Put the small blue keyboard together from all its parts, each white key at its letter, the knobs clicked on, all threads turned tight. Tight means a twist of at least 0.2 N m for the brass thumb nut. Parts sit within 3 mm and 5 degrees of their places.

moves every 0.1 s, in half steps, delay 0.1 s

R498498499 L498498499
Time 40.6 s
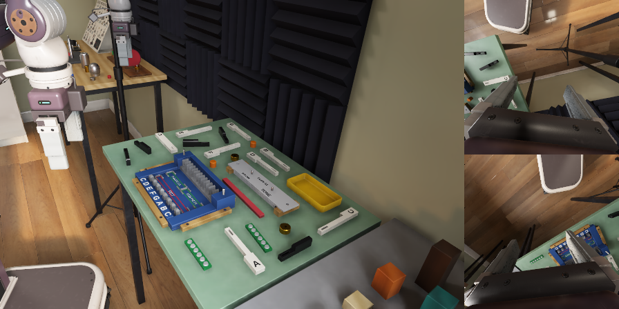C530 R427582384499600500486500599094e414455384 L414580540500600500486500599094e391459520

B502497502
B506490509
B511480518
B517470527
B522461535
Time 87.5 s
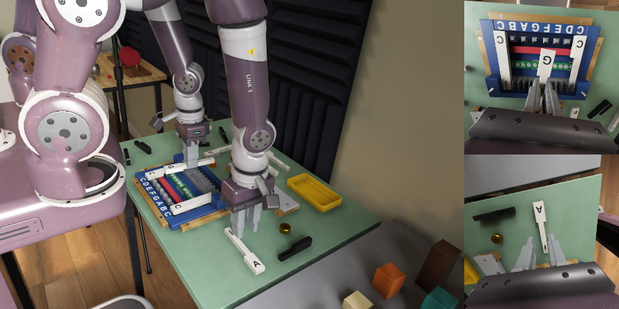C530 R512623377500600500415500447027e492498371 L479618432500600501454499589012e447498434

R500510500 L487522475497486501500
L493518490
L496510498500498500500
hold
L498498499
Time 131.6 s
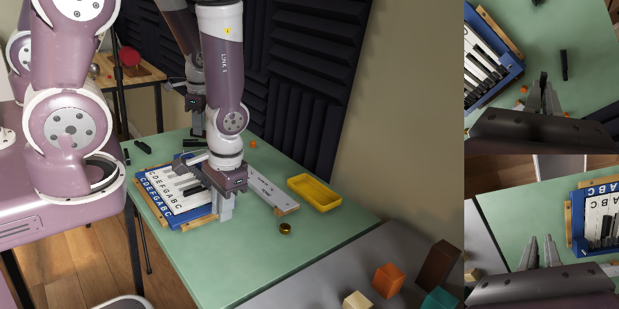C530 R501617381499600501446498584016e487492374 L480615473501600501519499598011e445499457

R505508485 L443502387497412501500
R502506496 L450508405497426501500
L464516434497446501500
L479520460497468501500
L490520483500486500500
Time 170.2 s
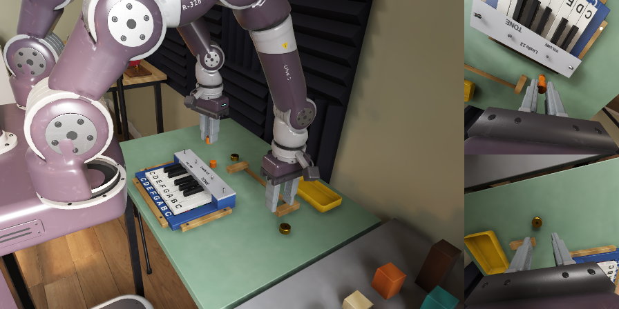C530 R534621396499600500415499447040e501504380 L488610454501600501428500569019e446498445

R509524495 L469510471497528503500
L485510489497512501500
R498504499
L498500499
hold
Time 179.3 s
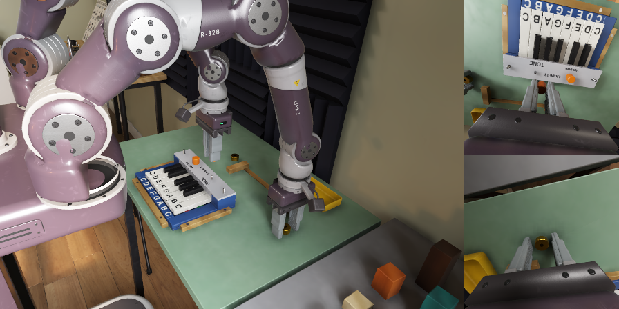C530 R537636393500600500415500447040e508516381 L494610431500600501447499585019e449500432

hold
L498502499
L497500501
hold
hold
hold
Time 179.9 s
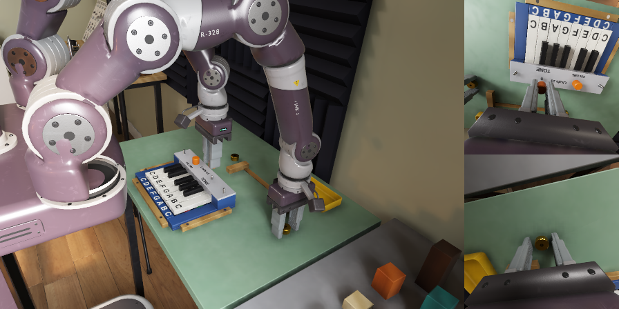C530 R537636393500600500415500447040e508516381 L494612428500600500447500585019e450501431

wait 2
L497504501
L497510501
L497522501
L497532501
L497534501
L497528501
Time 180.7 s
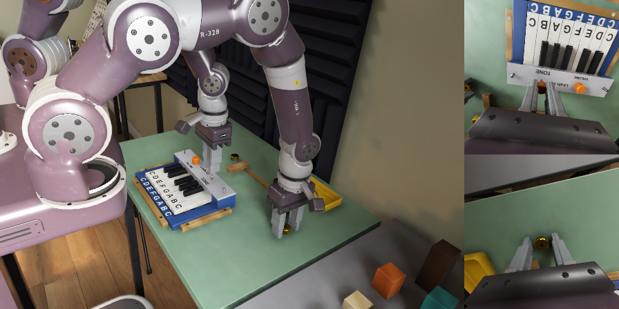C530 R537636393500600500415500447040e508516381 L494617428499600500447499585019e452504431

L497522501
L497518501
L497514501
L497518501
L497520501
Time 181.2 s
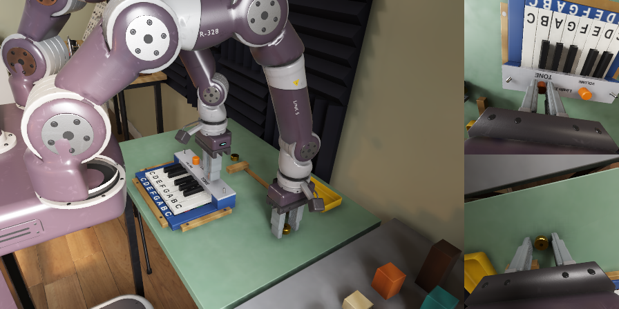C530 R537636393500600500415500447040e508516381 L494621428500600500447500585019e454507430

hold
L497514501
L497512501
L497508501
L497506501
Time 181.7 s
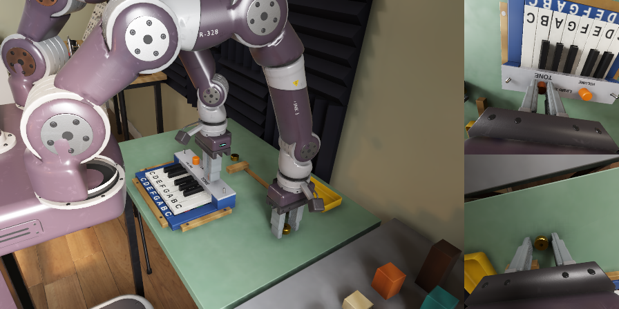C530 R537636393500600500415500447040e508516381 L494622428500600500447500585019e454507431

hold
hold
R497498501500502500472 L497506501500500500514
hold
hold
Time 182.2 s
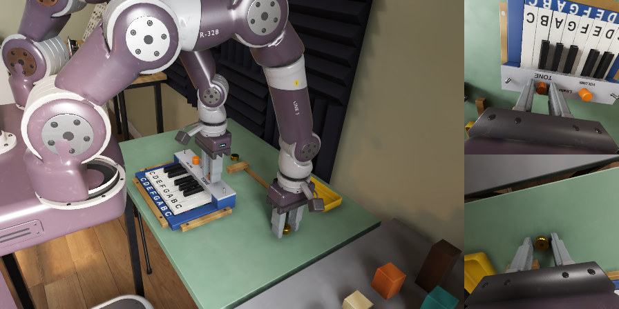C530 R537636393500600500415500448025e508516381 L494623428500600500447500585033e454508431

hold
R498494499 L496494498
R498490499 L498490499
R497474501 L497478501
R497452501 L497464501
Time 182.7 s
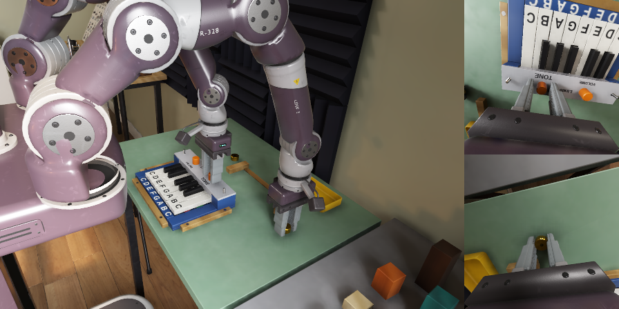C530 R537635393500600500415500448024e508515381 L494622428500600500447500585033e454507430

R497430501 L499460506500494500500
R496418500498498499500 L502470514500486500500
R489420504498490499500 L509482533500468500500
R477432512499476502500 L520492559500442500500
R459454523499456502500 L527498578500422500507
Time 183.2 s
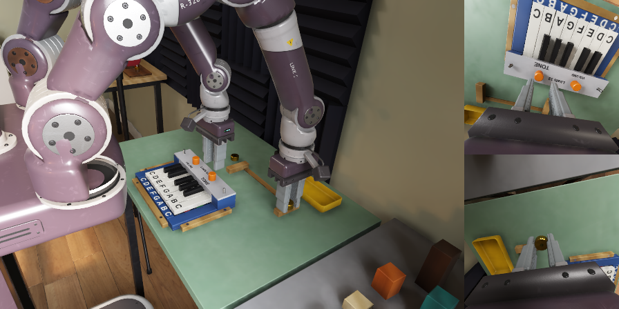C530 R536616393501600500418501443024e500502379 L495614433500600500433500574033e452503433

R441476535500434500500 L529500587500414500500
R425490541500418500500 L531500593501410498500
R419498543499410502500 L532500591503408499500
R417500544499408502500 L532500591503408499500
R417500544502408501500 L530500590502410501500
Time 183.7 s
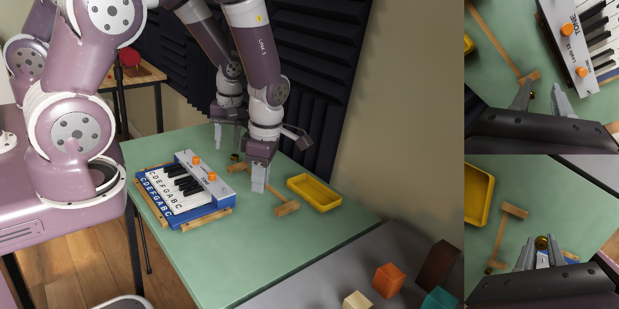C530 R519612403501600499472499404024e489494383 L504615456499600500400499502040e456507446

R424500543502414501500 L527508578501422498500
R431502537499422502500 L521520562501438498500
R447504526499442502500 L513532539503460499500
R468508517502466501500 L507540518503480499500
R486508507502486501500 L502538505
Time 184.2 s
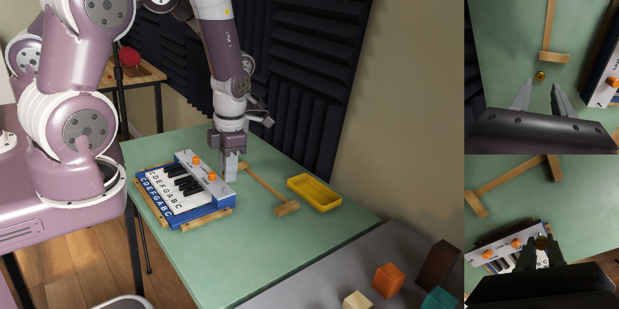C530 R502612412501600499537499407024e480492390 L510620473499600500415499448040e460516456

R496506500 L500522500
R498502499500498500500 L499508497
hold
L498500499
hold
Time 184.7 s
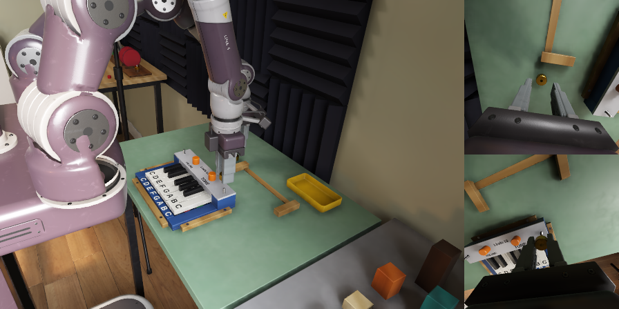C530 R501614413501600500541500409024e479493391 L510624473500600500415500447040e461520457

hold
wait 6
R498504499 L498502499
R498510499 L498510499
R498522499 L497524501
R497530501 L497534501
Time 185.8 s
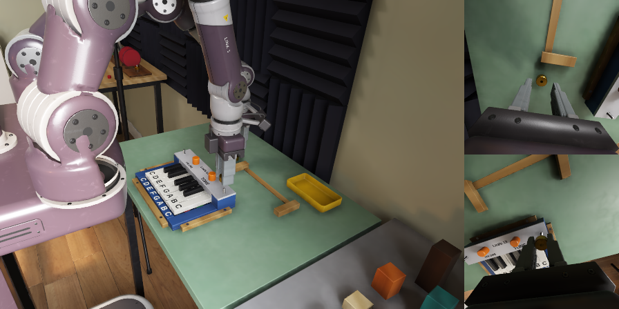C530 R501616413501600500541500409024e480494391 L510626473500600500415500447040e462521457

R497526501 L498536499
R498518499 L496534498
R498510499 L498522499
R498508499 L498510499
R498504499
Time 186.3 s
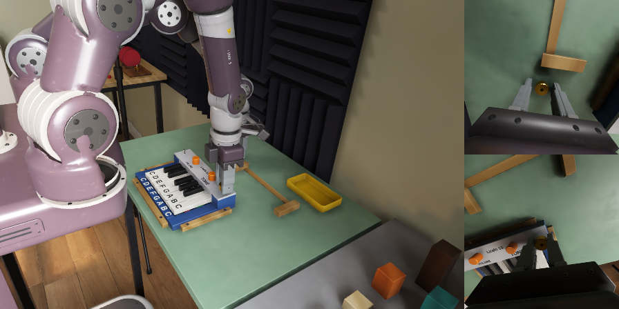C530 R501621413501600500541500409024e483499394 L510635473500600500415500447040e464527458

R498502499
hold
hold
hold
L498498499500500500472
hold
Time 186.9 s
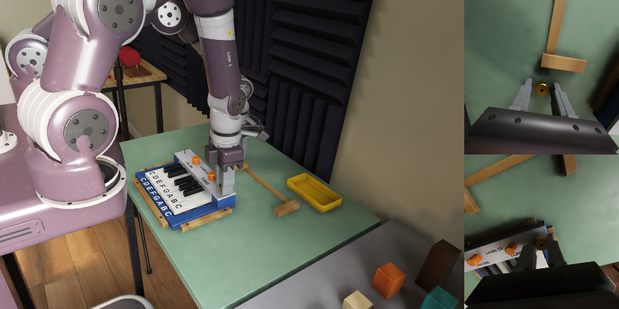C530 R501622413501600500541500409024e483499395 L510635473500600500415500447040e464527458

hold
hold
L498496499
L498490499
L498474499
L498452499
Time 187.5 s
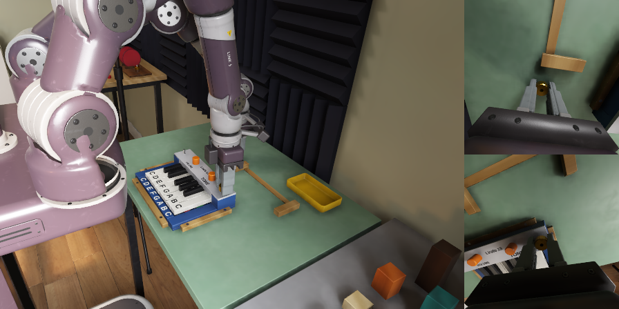C530 R501622413501600500541500409024e483499395 L510634473500600500415500447024e464527458

L498432499
L498418499
L487420494499492502500
L468430488499478502500
L439452479500458500500
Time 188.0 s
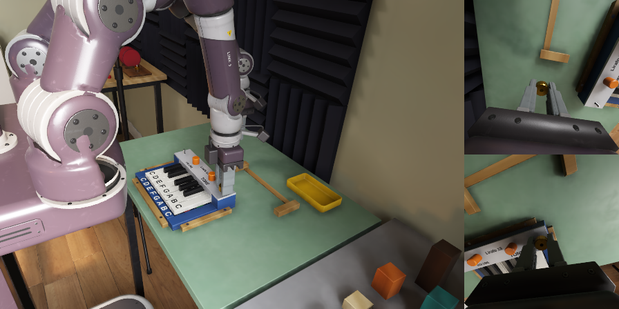C530 R501622413500600500541500409024e483499395 L508615473500600500417500444024e459514456

L408472470500436500500
L386488460499422502500
L379496457499418502500
L388500461499424502500
L411504469499438502500
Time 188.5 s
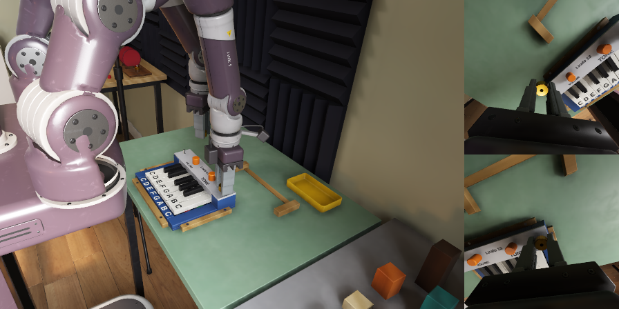C530 R501622413500600500541500409024e483499395 L482610464501600500466501406024e444498451

L441508480499458502500
L470508489499478502500
L489506495
hold
L498500499
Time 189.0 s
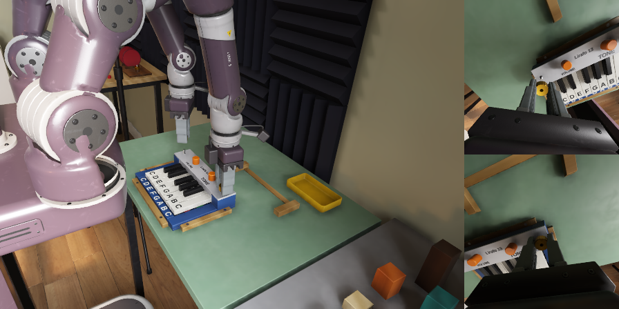C530 R501622413501600500541500409024e483499395 L472612460500600500492500400024e439495449

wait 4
L498498499
hold
hold
L498504499
L498510499
L500520500
L500530500
